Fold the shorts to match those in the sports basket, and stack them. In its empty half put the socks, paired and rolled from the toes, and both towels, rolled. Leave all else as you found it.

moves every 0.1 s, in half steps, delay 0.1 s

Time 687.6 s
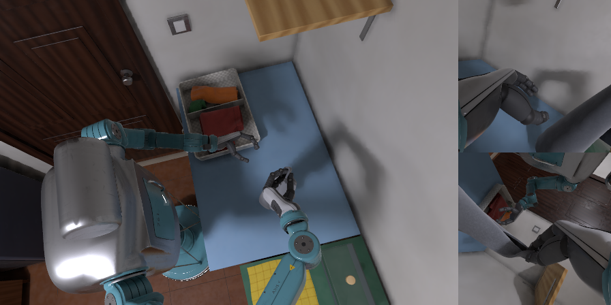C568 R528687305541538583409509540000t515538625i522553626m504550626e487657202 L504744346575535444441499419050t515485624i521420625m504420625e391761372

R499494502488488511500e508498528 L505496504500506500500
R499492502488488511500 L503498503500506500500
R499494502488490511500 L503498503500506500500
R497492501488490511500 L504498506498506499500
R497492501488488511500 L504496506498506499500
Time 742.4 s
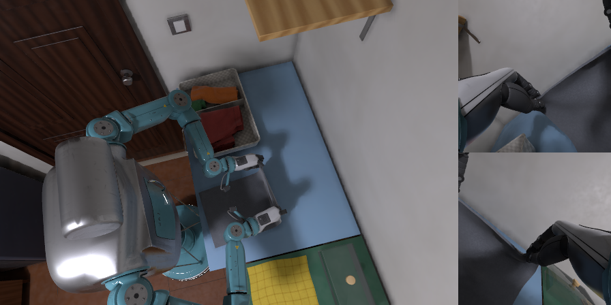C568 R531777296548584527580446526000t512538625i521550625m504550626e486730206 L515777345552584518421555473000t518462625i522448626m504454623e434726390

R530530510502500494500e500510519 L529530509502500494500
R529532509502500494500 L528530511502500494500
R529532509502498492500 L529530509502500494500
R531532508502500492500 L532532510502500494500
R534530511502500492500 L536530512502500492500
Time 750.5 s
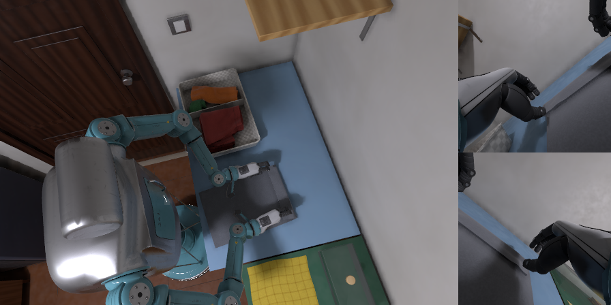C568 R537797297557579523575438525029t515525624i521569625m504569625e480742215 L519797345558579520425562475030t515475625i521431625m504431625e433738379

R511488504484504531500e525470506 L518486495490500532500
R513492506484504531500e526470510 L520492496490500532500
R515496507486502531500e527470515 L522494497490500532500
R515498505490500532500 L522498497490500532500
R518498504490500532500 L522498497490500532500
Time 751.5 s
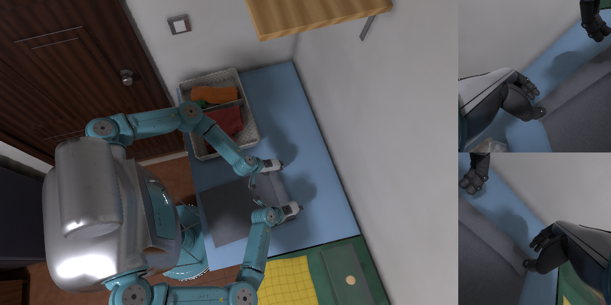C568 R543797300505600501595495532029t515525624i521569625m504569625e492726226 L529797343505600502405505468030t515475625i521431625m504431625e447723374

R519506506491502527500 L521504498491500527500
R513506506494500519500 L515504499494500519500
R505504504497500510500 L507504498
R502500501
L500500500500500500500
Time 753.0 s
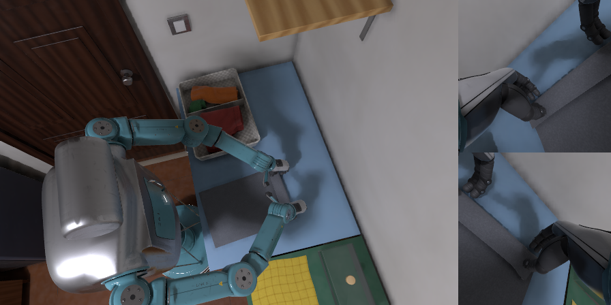C568 R547805301490599497594511532028t515526624i521568625m504569625e491727238 L534805344490599497406489468029t515475625i521432625m504432625e452725359

R500512500 L500512500
hold
Lt501499500
R500500500
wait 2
R500502500 L500502500
hold
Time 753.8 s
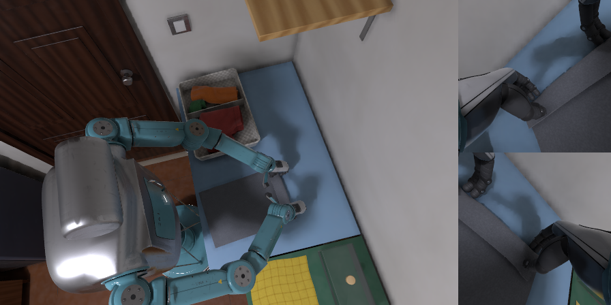C568 R547806301490599497594510532028t515526624i521568625m504569625e490728239 L534806344490599497406490468028t515475625i521432625m504431625e452726358

R500502500 L500504500
R500502500 L500504500t500499499
hold
hold
Rt499499500 Lt501499500
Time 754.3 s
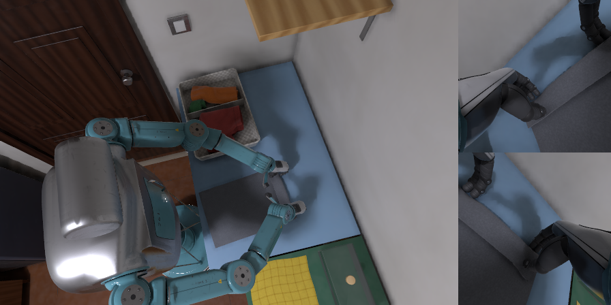C568 R547807301490599497594510532028t515525624i521568625m504569625e490728239 L534807344490599497406490468029t515475624i521432625m504431625e452726358

Lt501500500
Rt500502500i500498500m500498500 Lt501495499i500503499m500502499
R498500499t500504500i500496500m500496500 L498502499t501487497i500509498m500505499
R494500498t500504500i500496500m500496500 L496502499t502478494i499514496m500507498
Rt500504500i500496500m500496500 L494502498t502478493i499514496m500507498
R494502498t500504500i500496500m500496500 L494502498t502483494i499511497m500507498
R494502498i500496500m500496500 L494504498
R494502498t500504500i500495500m500496500 L494504498t502488496i500510497m500504499
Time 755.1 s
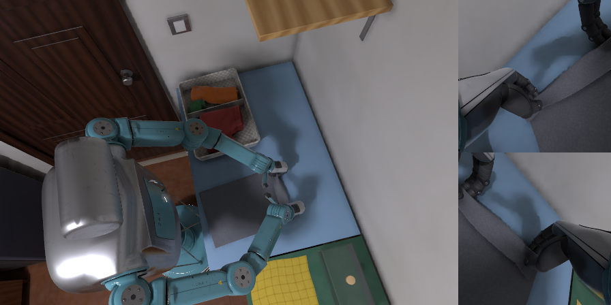C568 R546807300490599497594510532017t515531624i521563625m505563625e490728237 L533807343490599497406490468003t516459620i520441623m504440623e451727359

R494502498t500504500i500495500m500495500 L494504498t502487495i500511496m500504499
R494504498t500505500i500494500 L494504500t502486495i500512496m500505499
R494504498t500505500i500494500m500495500 L492504498i500513496
R495502496t500506500i500493500m500495500 L492504498t501485494m501505499
Rt500507500i500492499m500495500 Li499514495m501505498
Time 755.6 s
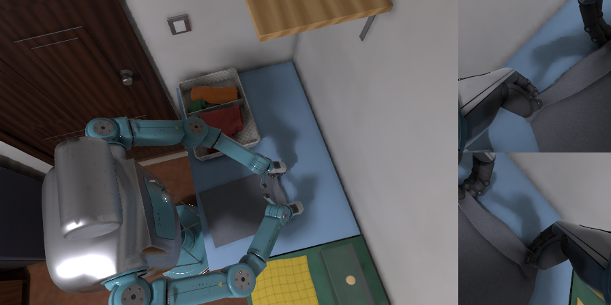C568 R544807300490599497594510532008t515534625i521558626m505557625e490728236 L532807343491599497406490468001t516458621i521442624m504443623e451727361

R499504497t500507499i500491498m500495499 Lt501484493i499514495m500506498
Rt500508499i500491497m500494499
Rt500505499i499496499
Rm500494500 Lt502483493i499515495
Rt500507498i499496499m500498499
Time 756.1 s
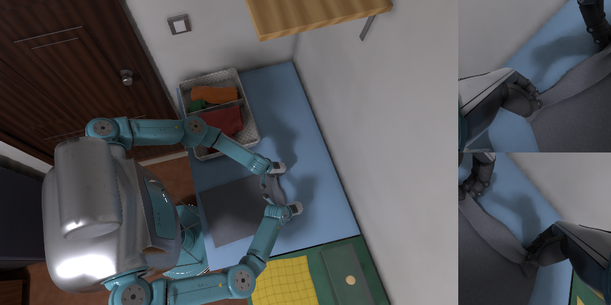C568 R544807300490599497594510532003t515536626i522554627m504553626e490728236 L531807342491599497406490468000t516459621i521442624m504444624e451727361

Rt501517495i499489496m500495497 Li499515494m501506498
Rt503527490i498483493m500492495 Lt502481493
Rt504533486i497479491m501489494 Lt501481492i498515494m501506498
Rm501489494 Lt501481492
Rt504531486 Li498516494m500507497
Lt502481492
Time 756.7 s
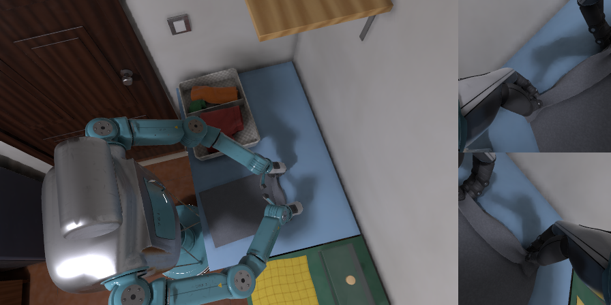C568 R544807300490599497594510532000t515538626i523552626m505552626e490728236 L531807342491599497406490468000t516459622i520443625m504445624e451727361

hold
Rt503532486 L497506503t502480491i500517493
R499500497502500494500 L497502503503500497500m501507497
R499496497504500489500 L497496503506500489500
R499490497506500481500i496480491 L495488503506500481500
R499484496507502477500 L493482502507500477500
R497484497509502473500 L494482500509500473500
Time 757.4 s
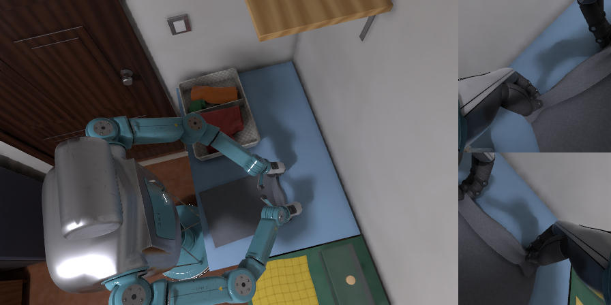C568 R544806300498600499595502532000t515538626i523552626m505552626e490729232 L531806342498600499405498468000t516459623i521443625m505445624e449727366

R497488497509500473500 L496486501509500473500
R495492496509500473500 L496492501509500473500
R495492496509500471500 L494494500509500473500
R495494496509500471500 L492494498509500471500
R492496498509500473500e485520482 L490494497509498471500t502480491e486518506
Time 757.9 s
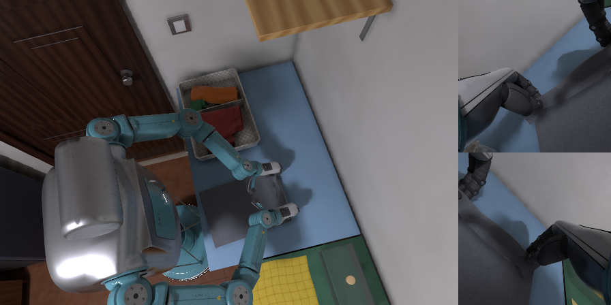C568 R544802299525597508592474530000t515539625i522552626m505553626e486735223 L530802342524597508408525470000t516459622i521443625m505445625e443732373

R490496497509500473500e484520484 L490496499509498473500
R491498495509500473500m500488494e481522488 L490498499509500473500
R489498494509500471500e478524491 L490498497510500474500
R489500494509500471500 L489498496510500474500
R489500494509500473500 L489500496509500471500
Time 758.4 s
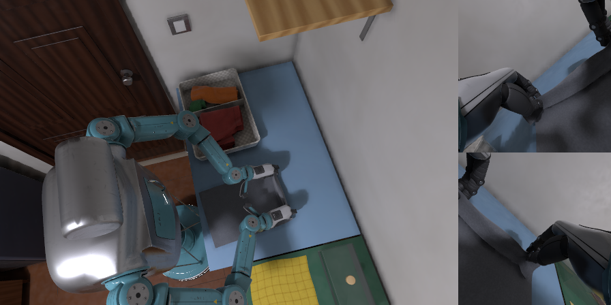C568 R542800299547587516582450527000t515539625i522553626m503552627e481741220 L529800342547587516418550472000t516458622i521443625m505445625e439737372

R489502496509500473500 L488502498509500473500
R489502496505500477500 L490502499507500477500
R490502497505500485500 L492502499505500483500m500508496
R497500497502500492500
L500500500
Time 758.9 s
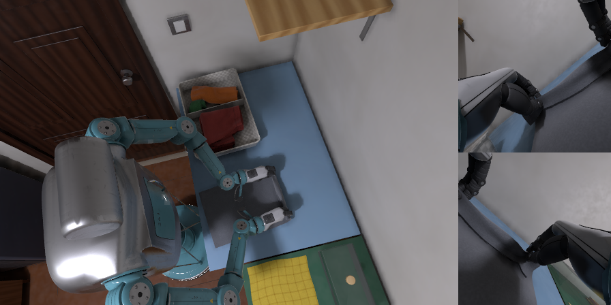C568 R540800298562576521572435524000t515539625i522553626m503552627e477745220 L527800341562575521428566476000t516458622i521443625m505445625e436741370

hold
hold
R500496500502500494500 L498494499501500496500
R498492499503500490500 L498490499503500490500
R494488500504500487500 L496488501504500487500
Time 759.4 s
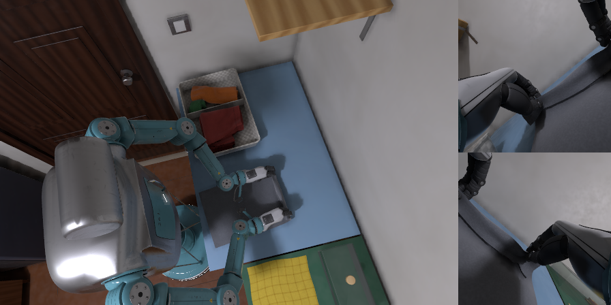C568 R540799298565573522569432523000t515539625i522553626m503552627e477746220 L527799341565573522431568477000t516458622i521443625m504445625e436741369

R492486499505500483500 L494486498505500483500
R492490498504500480500 L490490497506500481500
R490496497504502480500 L490494497505500483500
R489500496504500487500 L487498496504500487500
R485502495502500492500 L484502497503500490500
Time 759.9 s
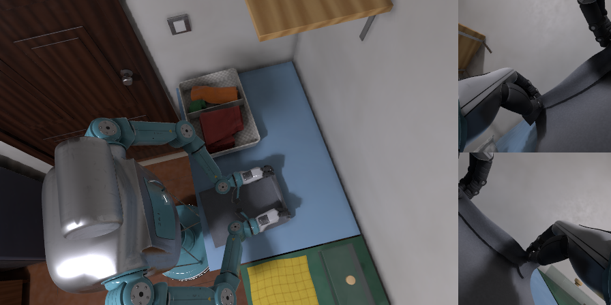C568 R538796298575561525558421519000t515539625i522553626m503552627e474748221 L525796340575561525442579481000t516457622i521443625m504445625e434744367

R485502493502500494500 L485504495
R489502496 L489502496
R494502498 L494502500501498498500
R498502499 L497502501
L500500500500500500500
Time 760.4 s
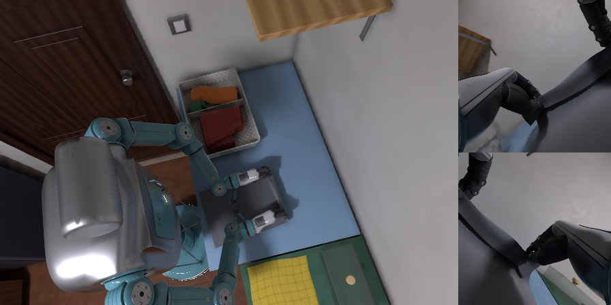C568 R535797297577559526556419519000t515539625i522553626m503552627e472749220 L522797340577559526444581481000t516457622i521443625m504445625e433746366

hold
hold
hold
hold
R500504500 L500504500e505498497
R500508500 L500508500e506500496
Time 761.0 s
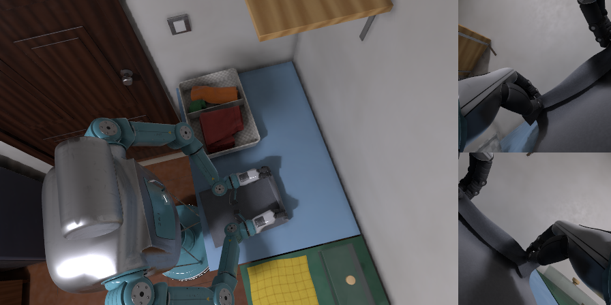C568 R535797297577559526556419519000t515539625i522553626m503552627e472749220 L522797340577559526444581481000t516457622i521443625m504445625e433745367

R499512497 L498512499e501504492
R497514497 L496514499e497506489
R494514498 L494514498e497506489
R494512498 L494514498501500498500
R492510498501500498500 L492512498
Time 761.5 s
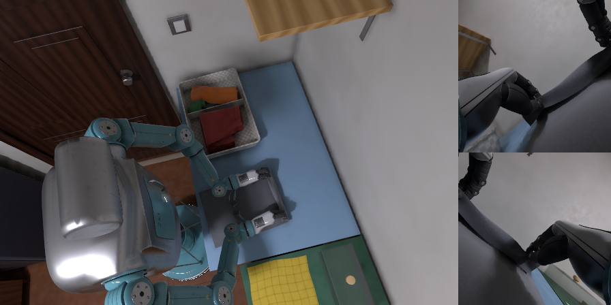C568 R535800297577559526556419519000t515539625i522553626m503552627e471750222 L521800339577559526444581481000t516457622i521443625m504445625e433746365

R489510496 L489510496
R487508496 L485508495501500498500
R485508495501500498500 L484508497
R485508493 L485508495
R487508494 L487508496
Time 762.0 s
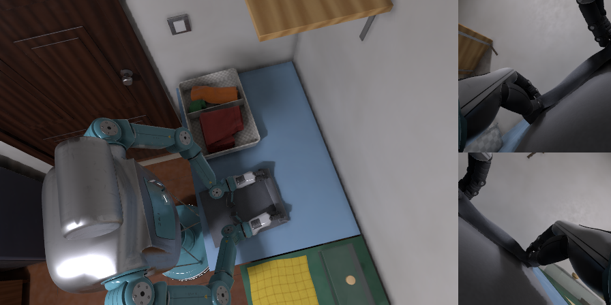C568 R531802296578557526554418518000t515539625i522553626m503552627e470752222 L518803338578557526446582482000t516457622i521443625m504445625e432748363

R489508494e500500500 L487508496
R487508496e500502500 L487508496
R490506497 L489506496
R492506498 L492504499
R496502499 L496502501
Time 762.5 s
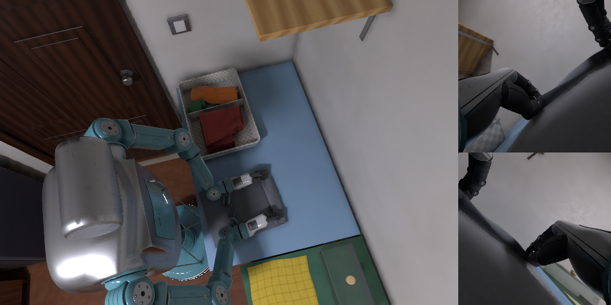C568 R528804295578557526554418518000t515539625i522553626m503552627e469752221 L515804337578558526445582482000t516457622i521443625m504445625e430750363

hold
hold
L500500500
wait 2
R501498498t503527489i497482492m501491495 Lt501484493i499515493m500506496
Rt502513494i499496498m501499497 L500498500t500495498i500507497m500501499
R500496500t500497498i498506499m501508499 L500496500t499508501i500497499m500494500
R500496500t499491499i497511500m501511499 L499494502t499512502i500494500m500493500
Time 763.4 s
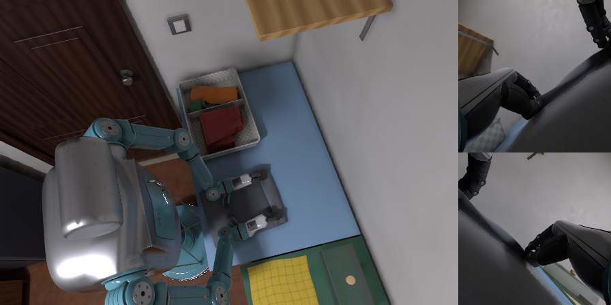C568 R528804294578557526554418518000t515540624i523555626m504555626e469752221 L515804337578558526445582482001t516459622i521442625m504443625e430750363

R500496500t500489500i498512499m501510499 Lt499513502i500494500m500493500
R500496500i499507499 L500496500t499509502
R496496501t500497500i499502499m500502500 L497496497t500503501i500499500m500499500
R490496497i500499500m500499500 L491496495
R489498496 L489498496
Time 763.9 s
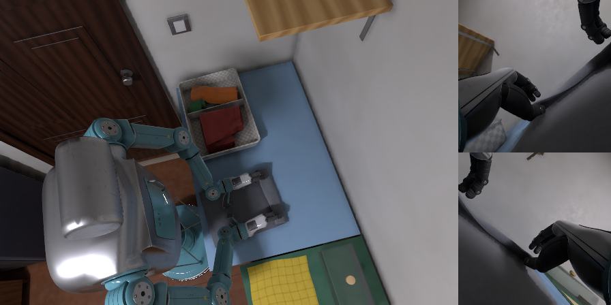C568 R528803294578557526554418518020t515530624i521565625m504565625e469752220 L514803337577558526445582482020t515471625i521436625m504436625e430749364

R489498496i500499500m500499500 L489498496t500499500
R489498496 L489498496
R489498496 L489498496
hold
L498500499
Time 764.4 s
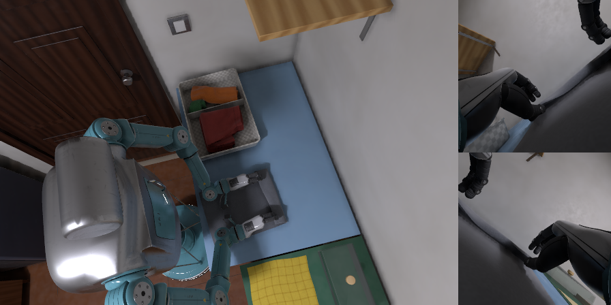C568 R525802293578557526554418518018t515530624i521563625m504563625e468752218 L511803336578558526445582482018t515470625i521437625m504437625e429750365

R500500500
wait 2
R500494500498500508500t500494500i500506500m500506500 L502494501498500506500t500506500i500494500m500494500
R502486501495500515500 L502486501495500515500
R504476501493500523500 L504476501492500525500e512472542
R504472501488500530500t500498500 L504472501490500530500e513466546
